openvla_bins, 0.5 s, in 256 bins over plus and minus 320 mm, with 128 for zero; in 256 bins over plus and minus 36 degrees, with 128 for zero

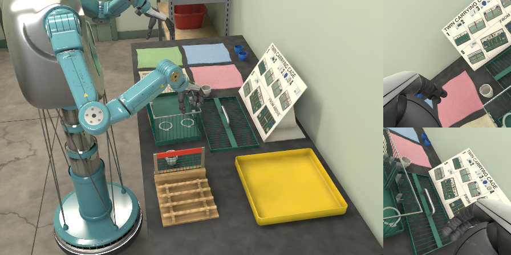R -6 -76 1436, 1 80 60, 72 -42 55, 48, tips 16 17 124, 21 79 125, 4 82 125. L -146 -427 1777, 1 80 60, -94 21 -26, 96, tips 15 12 123, 21 -106 124, 4 -106 125. Base. Camera 1855, -1 -80 -60

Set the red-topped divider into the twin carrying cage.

123 143 119 127 74 88 132 128 128 128 128 128 128 128 128 128 128 128 128 128 128 128 255 128 128 128 128 128 128 128 128 128 128 128 128
